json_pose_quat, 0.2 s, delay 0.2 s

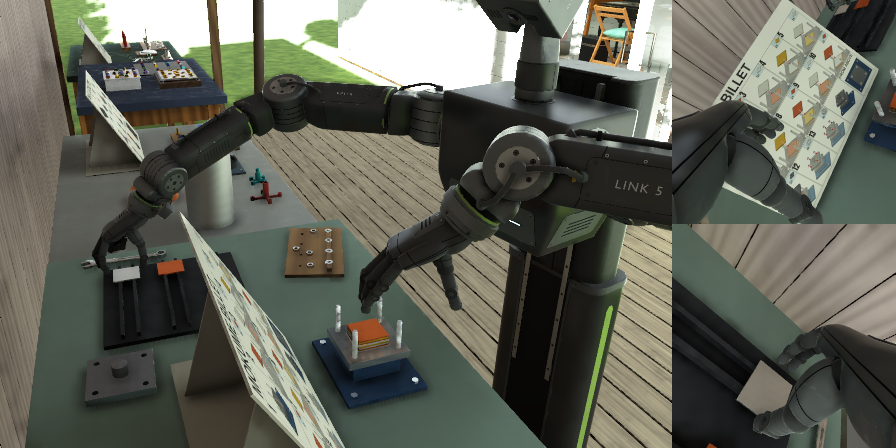R 641 -450 40, 0 0 -100, 97 -23 0, 56, tips 13 5 105, 20 73 106, 5 74 105, -8 34 55, -18 33 50. L 458 200 243, 0 0 -100, -77 64 0, 81, tips 13 10 103, 18 -89 104, 3 -90 105, -11 -90 102, -24 -88 86. Base. Camera 854 658 619, -49 -76 -42, -84 54 0
{"right": {"position": [0.641, -0.450, 0.040], "rotation": [0.001, -0.784, -0.620, 0.000], "gripper": 0.056, "thumb": [0.013, 0.005, 0.105], "index": [0.020, 0.073, 0.106], "middle": [0.005, 0.074, 0.105], "ring": [-0.008, 0.034, 0.055], "little": [-0.018, 0.033, 0.050]}, "left": {"position": [0.458, 0.200, 0.243], "rotation": [0.001, -0.424, 0.905, -0.001], "gripper": 0.081, "thumb": [0.013, 0.010, 0.103], "index": [0.018, -0.089, 0.104], "middle": [0.003, -0.090, 0.105], "ring": [-0.011, -0.090, 0.102], "little": [-0.024, -0.088, 0.086]}, "base": [0.000, 0.000, 0.000]}

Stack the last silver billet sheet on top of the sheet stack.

{"right": {"position": [0.640, -0.450, 0.024], "rotation": [0.001, -0.784, -0.620, -0.002], "thumb": [0.013, 0.006, 0.105]}, "left": {"position": [0.458, 0.199, 0.243]}}
